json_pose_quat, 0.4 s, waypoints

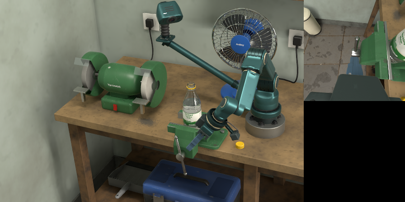R 339 -162 897, 0 -58 -82, -100 0 0, 0. Camera 1614 407 1888, -76 -42 -50, -45 89 -7
{"arm": {"position": [0.339, -0.162, 0.897], "rotation": [0.215, 0.673, -0.674, 0.215], "gripper": 0.000}}

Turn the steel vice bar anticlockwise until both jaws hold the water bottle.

{"arm": {"position": [0.338, -0.215, 0.963], "rotation": [0.134, 0.695, -0.693, 0.137]}}
